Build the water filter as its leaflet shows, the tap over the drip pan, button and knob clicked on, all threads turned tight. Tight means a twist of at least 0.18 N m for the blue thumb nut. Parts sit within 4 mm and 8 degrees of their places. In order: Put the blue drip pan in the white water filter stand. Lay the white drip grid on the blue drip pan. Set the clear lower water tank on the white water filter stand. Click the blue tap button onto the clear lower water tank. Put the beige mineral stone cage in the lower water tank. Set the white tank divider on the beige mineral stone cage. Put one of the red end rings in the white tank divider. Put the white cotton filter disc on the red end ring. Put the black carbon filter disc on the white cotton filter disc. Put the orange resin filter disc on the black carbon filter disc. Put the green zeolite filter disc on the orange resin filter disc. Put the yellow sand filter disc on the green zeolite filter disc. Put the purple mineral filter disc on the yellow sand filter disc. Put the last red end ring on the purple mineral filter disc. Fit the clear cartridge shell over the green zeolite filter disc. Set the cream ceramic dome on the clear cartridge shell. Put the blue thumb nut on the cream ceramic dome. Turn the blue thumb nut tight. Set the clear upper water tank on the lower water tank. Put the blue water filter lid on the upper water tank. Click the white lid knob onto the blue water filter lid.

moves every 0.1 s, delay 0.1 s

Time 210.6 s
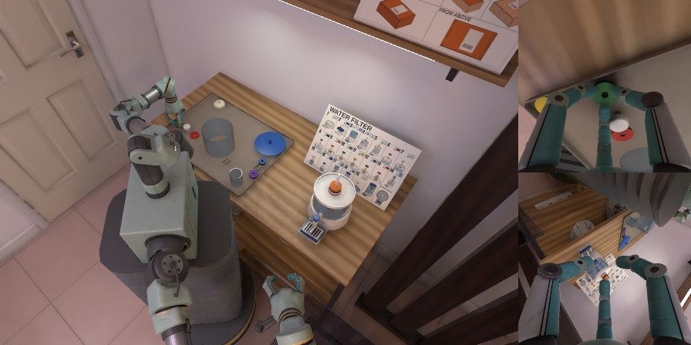C554 R515745324491564576493423564040t500472647i524514647m476514647e468730239 L390813553500600500549500587029t500521647i520489647m480488647e359744492

Lt500499499i495503499m501501499
Lt500496498i495503498m505504498
Lt500491496i490506495m511507495
Lt500487494i485508492m516509492
L500493500m516510492
L501478499
L509461495i485509492
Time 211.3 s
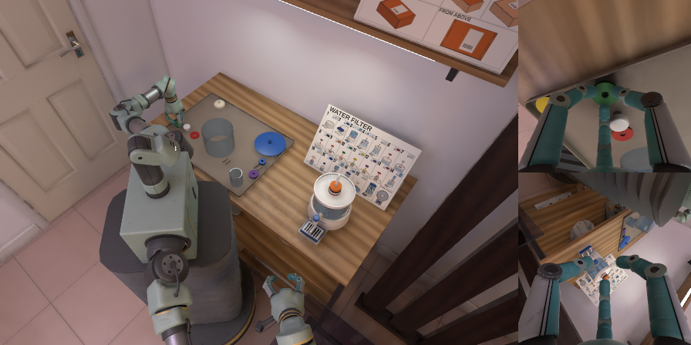C554 R515745324491564576493423564040t500472647i524514647m476514647e468730239 L390812554500600500549500587028t500521647i518489647m480488647e359743492

L520450487e494472501
L534449479e498475504
L545454472e501481505
L551460470e506486509
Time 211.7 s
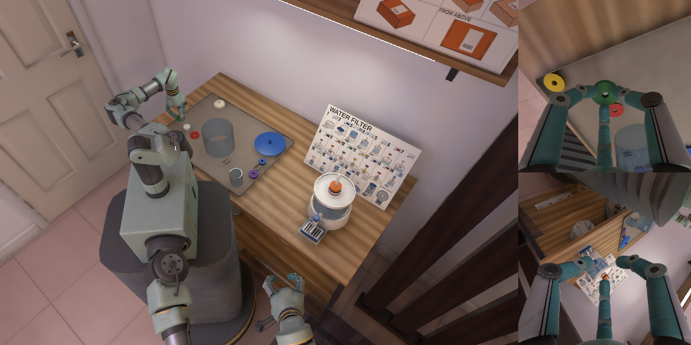C554 R515745324491564576493424564040t500472647i524514647m476514647e468730239 L397797550500600500549500587028t500521647i518489647m480488647e357735492

L554463468
L555465468
L555465467
L556470467e525492524
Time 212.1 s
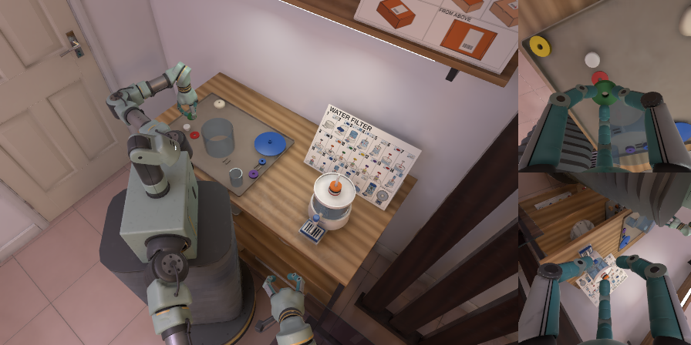C554 R515745324491564576493424564040t500472647i524514647m476514647e468730239 L415785539500600501549500587028t500521647i518489647m480488647e359731495

L558477466e529497526
L559490465e535505528
L559504465e540512528
L558509465
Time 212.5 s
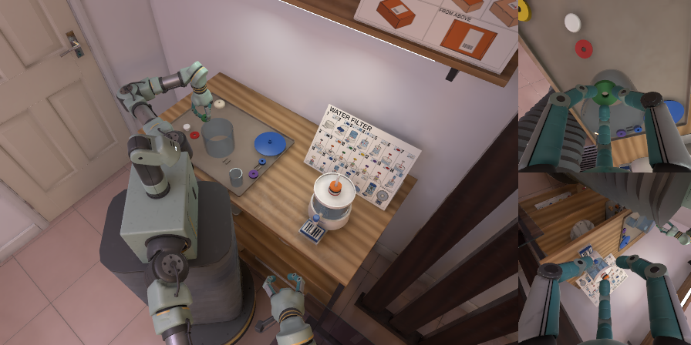C554 R515745324491564576493424564040t500472647i524514647m476514647e468730239 L435778528500600501549500587028t500521647i518489647m480488647e368729504

L558503466
L558491466
L558481465
L558477465e564491526
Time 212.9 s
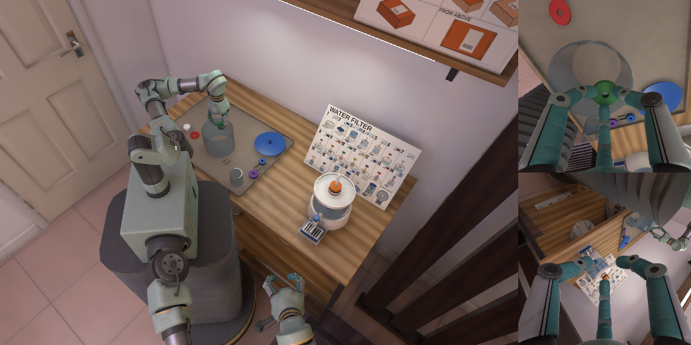C554 R515745324491564576493424564040t500472647i524514647m476514647e467730239 L455779517500600500549500587028t500521647i518489647m480488647e383731513

L559476465
L559477465
L559477465
L559477465
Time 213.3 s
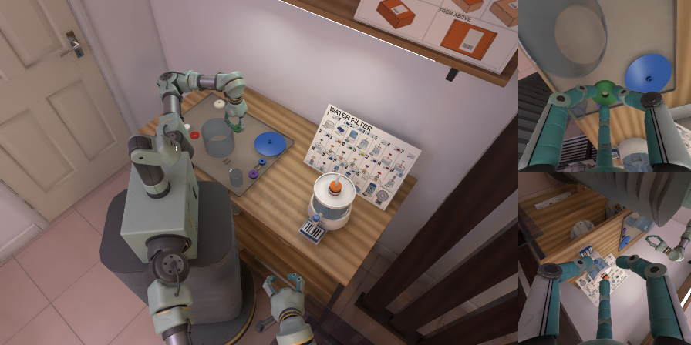C554 R515745324491564576493424564040t500472647i524514647m476514647e467730239 L475772506500600500549500587028t500521647i518489647m480488647e405727522

L559477465
L559477465
L559478465e573474492
L560478465e571472487
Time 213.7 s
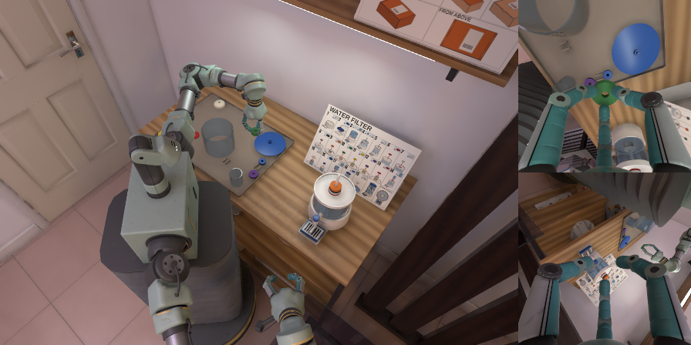C554 R515745324491564576493424564040t500472647i524514647m476514647e467730239 L495764495499600500549500587028t500521647i518489647m480488647e429719524

L560477465e570474482
L559477465e567477478
L559478465e566480473
L559478465
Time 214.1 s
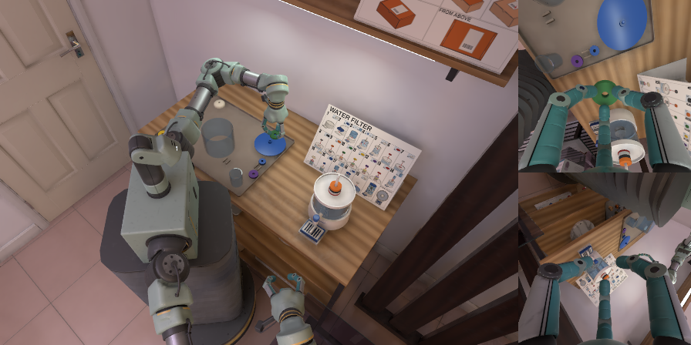C554 R515745324491564576493424564040t500472647i524514647m476514647e467730239 L515757483499600500549500587028t500521647i518489647m480488647e453710519

L559478465
L559477465
L559477465
L559477465
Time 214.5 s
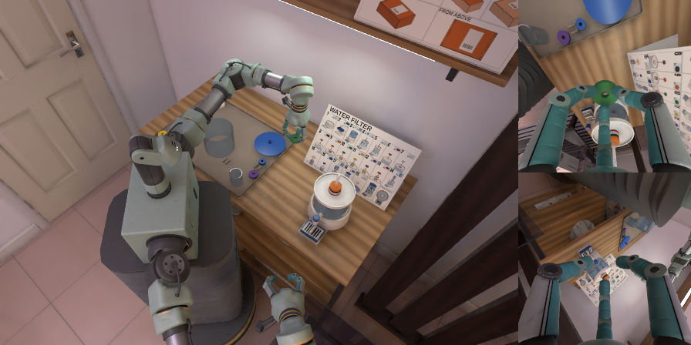C554 R515745324491564576493424564040t500472647i524514647m476514647e467730239 L535750472499600500549500587028t500521647i518489647m480488647e473704508

L558478465
L553480468
L544483474
L530487482
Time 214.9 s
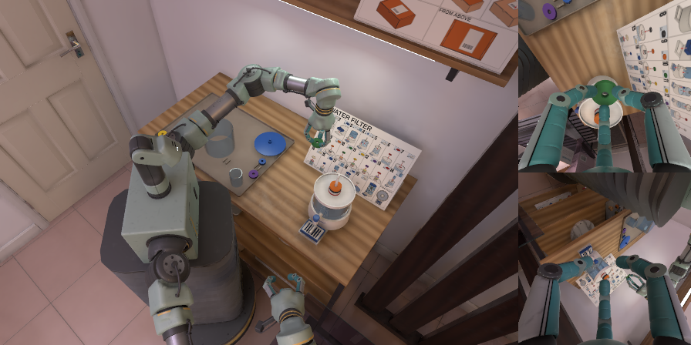C554 R515745324491564576493423564040t500472647i524514647m476514647e467730239 L555744461499600500549500587028t500521647i518489647m480488647e490698492

L516493491
hold
hold
hold
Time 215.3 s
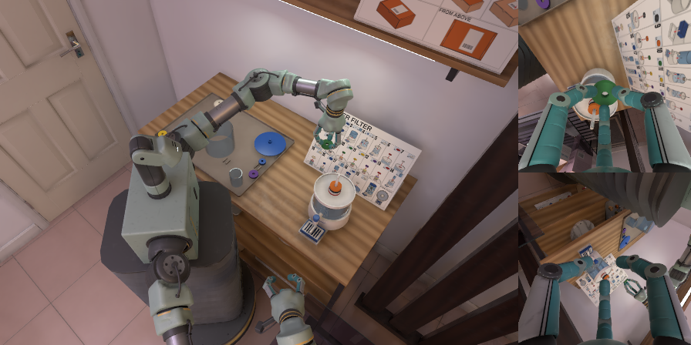C554 R515745324491564576493423564040t500472647i524514647m476514647e467730239 L561741457500600500549500587028t500521647i518489647m480488647e496695483

L498499501
hold
B501492500
B503478500
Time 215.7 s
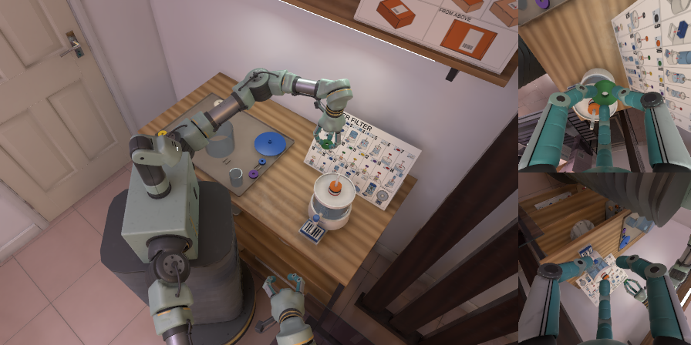C554 R515745324491564576493423564040t500472647i524514647m476514647e467730239 L561741457500600500549500587028t500521647i518489647m480488647e496695483

B506462501
B508452501
B509446500
B508446500
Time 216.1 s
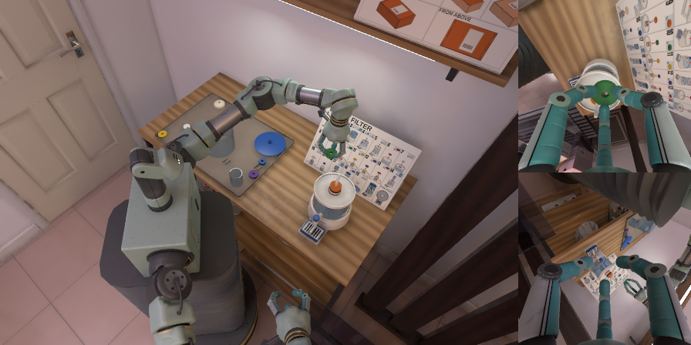C554 R519745309491564576493424564040t500472647i524514647m476514647e470729226 L565741443500600500549500587028t500521647i518489647m480488647e500695470

B507453501
B505466501
B503482500
hold
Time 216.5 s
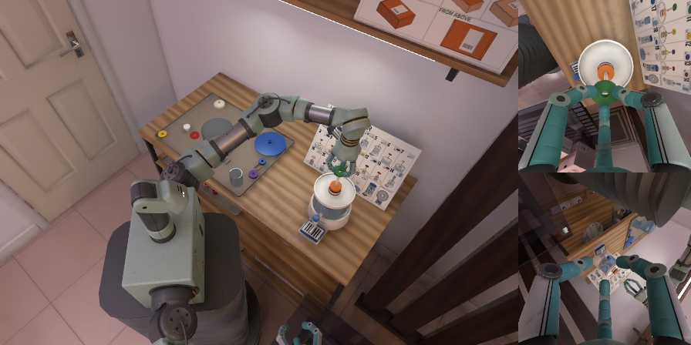C554 R524745291491564576493423564040t500472647i524514647m476514647e476730208 L569741424500600501549499587028t500521647i518489647m480488647e504696453

hold
hold
hold
hold
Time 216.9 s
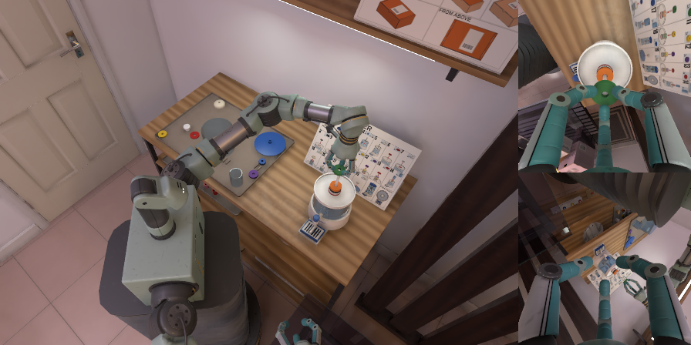C554 R523745294491565576492424564040t500472647i524514647m476514647e476730207 L569742427500600500549500587028t500521647i518489647m480488647e504696452

hold
hold
hold
hold
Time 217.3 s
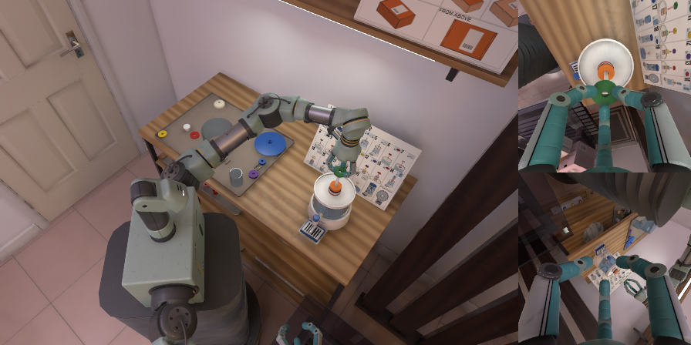C554 R524745292491564576493423564040t500472647i524514647m476514647e476730206 L569741425500600500549500587028t500521647i518489647m480488647e505695451

hold
hold
hold
L499506500
L500512501
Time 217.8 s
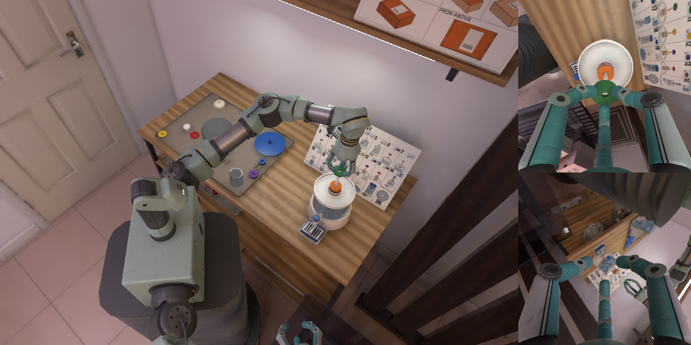C554 R523745292491564576493423564040t500472647i524514647m476514647e476730207 L569741425500600500549500587028t500521647i518489647m480488647e504695451

L500516502
L500514502
L499514501
L498517501
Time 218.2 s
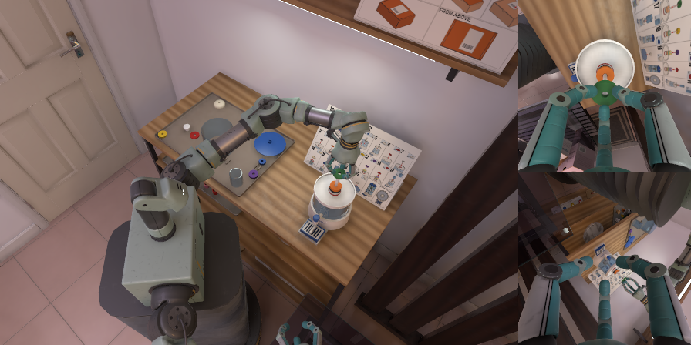C554 R523745292491564576493423564040t500472647i524514647m476514647e476730207 L570746425500600500549500587028t500521647i518489647m480488647e505698452

L498524501
L499531501
L499533500499500500500
L499530500
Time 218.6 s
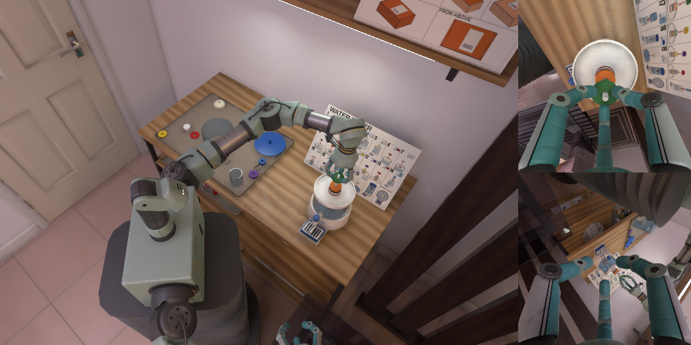C554 R523745292491564576493423564040t500472647i524514647m476514647e476730207 L570753426500600500549500587028t500521647i518489647m480488647e505703453

L498523501
L498516501
hold
hold
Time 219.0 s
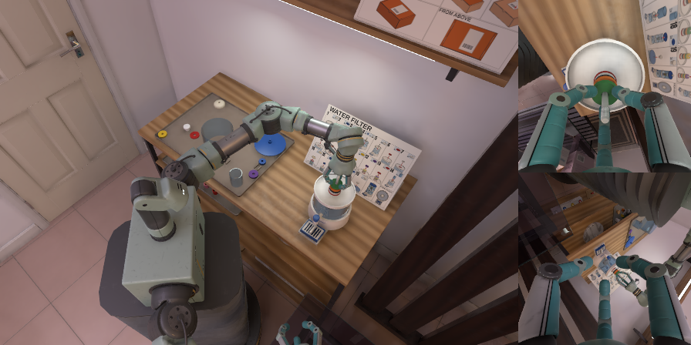C554 R524745292491564576493423564040t500472647i524514647m476514647e476730207 L570762426500600500549500587028t500521647i518489647m480488647e505709455

hold
L499499500
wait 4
Lt500492496i490506494m511507494
Lt500500498i499501497m503502497
Lt500506499i505497499m497499499
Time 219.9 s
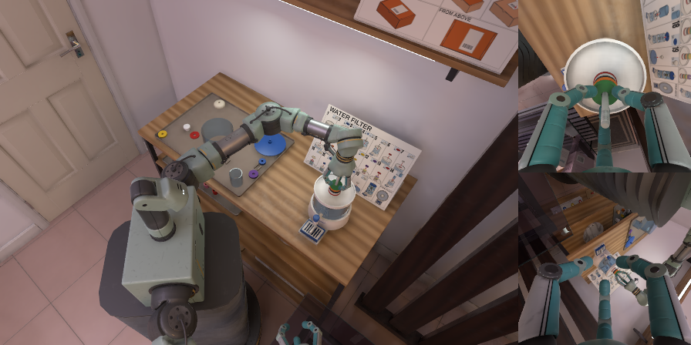C554 R523745292491564576493423564040t500472647i524514647m476514647e476730207 L570763425500600500549500587028t500521647i518489647m480488647e505709455

Lt500507500i506496500m495498500
Lt500507501
Lt500503501
Li501499500m499499500
